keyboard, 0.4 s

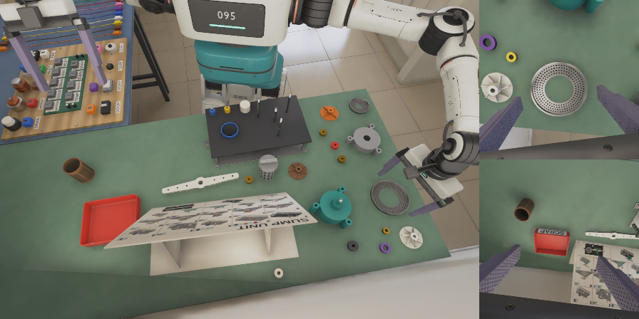R -414 448 434, 5 88 -48, 99 0 12, 128. L 437 716 243, 0 100 0, -41 0 91, 126. Base. Camera 1572, -3 90 44, 100 3 0

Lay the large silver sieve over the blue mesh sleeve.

L> f22
